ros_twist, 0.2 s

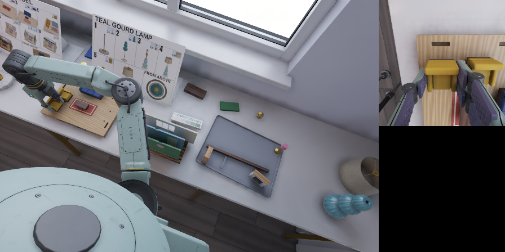R 491 531 67, -1 0 -100, 100 0 -1, 41. Base. Camera 211 -86 911, 44 4 -90, 34 -93 12

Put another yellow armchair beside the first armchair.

twist: {linear: {x: -0.001, y: 0.000, z: -0.008}, angular: {x: 0.00, y: 0.00, z: 0.00}}
gripper: {position: 0.033}
cmd_vel: {linear: {x: 0.000, y: 0.000}, angular: {z: 0.00}}
